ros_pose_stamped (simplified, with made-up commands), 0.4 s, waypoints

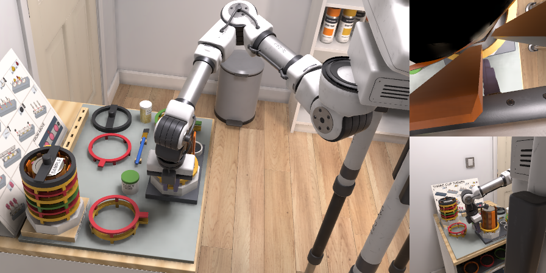R 606 4 80, 0 -21 -98, -100 1 0, 15. Base. Camera 513 894 1005, 2 -77 -64, -99 -9 8
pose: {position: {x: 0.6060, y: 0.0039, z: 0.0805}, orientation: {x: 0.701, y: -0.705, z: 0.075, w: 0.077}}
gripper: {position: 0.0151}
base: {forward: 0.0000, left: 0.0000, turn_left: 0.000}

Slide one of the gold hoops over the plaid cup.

pose: {position: {x: 0.6061, y: 0.0039, z: 0.0805}, orientation: {x: 0.701, y: -0.705, z: 0.075, w: 0.077}}
gripper: {position: 0.0261}
